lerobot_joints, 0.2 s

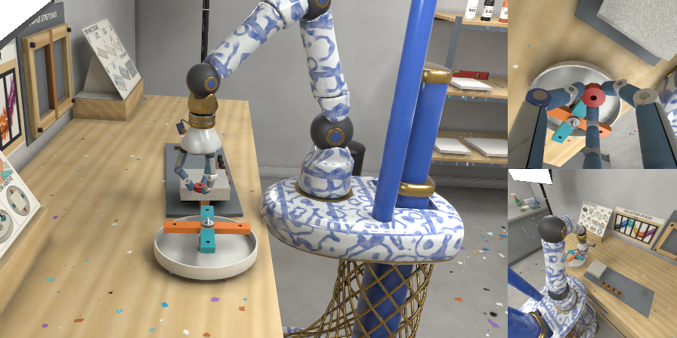R joints 0 11 27 120 -7 51 -155, 393 151 985, 0 0 -100, -100 -10 0, 25, tips 0 -19 146, 19 11 146, -18 11 146. Torso joints 531. Base. Camera 357 1231 1475, -8 -92 -38, -100 5 8
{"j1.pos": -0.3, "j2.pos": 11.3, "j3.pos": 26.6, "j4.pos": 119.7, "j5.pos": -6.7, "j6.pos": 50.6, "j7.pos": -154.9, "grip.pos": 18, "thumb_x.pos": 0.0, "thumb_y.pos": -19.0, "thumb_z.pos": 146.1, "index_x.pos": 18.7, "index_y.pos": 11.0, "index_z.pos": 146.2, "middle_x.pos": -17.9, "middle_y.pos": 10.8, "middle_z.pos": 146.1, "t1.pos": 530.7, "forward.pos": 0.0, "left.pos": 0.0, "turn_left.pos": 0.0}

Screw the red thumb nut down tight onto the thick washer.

{"j1.pos": -5.5, "j2.pos": 14.0, "j3.pos": 29.7, "j4.pos": 116.9, "j5.pos": -8.5, "j6.pos": 51.6, "j7.pos": -152.2, "grip.pos": 7, "thumb_x.pos": 0.0, "thumb_y.pos": -3.3, "thumb_z.pos": 138.9, "index_x.pos": -1.5, "index_y.pos": -0.5, "index_z.pos": 134.9, "middle_x.pos": 1.9, "middle_y.pos": -0.9, "middle_z.pos": 134.7, "t1.pos": 530.7, "forward.pos": 0.0, "left.pos": 0.1, "turn_left.pos": 0.0}
